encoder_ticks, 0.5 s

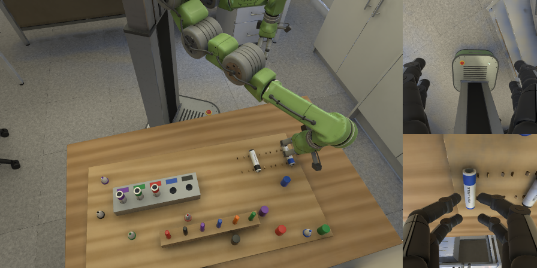R joints 30 43 36 14 136 142 -110, 557 -417 67, -16 30 -94, -89 -46 0, 24, tips 19 -20 147, 18 20 146, -18 20 146, -18 -20 147. L joints -24 -40 87 68 112 157 -134, 384 59 79, 0 0 -100, 0 -100 0, 126, tips 18 74 147, 18 -74 147, -18 -74 147, -18 74 147. Torso joints 658. Base. Camera 354 -933 831, -13 53 -84, 96 26 2
2387,2536,2456,2213,3594,3662,796,24,19,-20,147,18,20,146,-18,20,146,-18,-20,147,1770,1598,3042,2827,3319,3839,526,126,18,74,147,18,-74,147,-18,-74,147,-18,74,147,658,0,0,2048

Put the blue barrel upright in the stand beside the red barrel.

2391,2532,2421,2243,3614,3640,807,23,19,-20,147,18,19,146,-18,19,146,-18,-21,147,1770,1593,3061,2815,3312,3847,518,126,18,74,147,18,-74,147,-18,-74,147,-18,74,147,653,0,0,2048
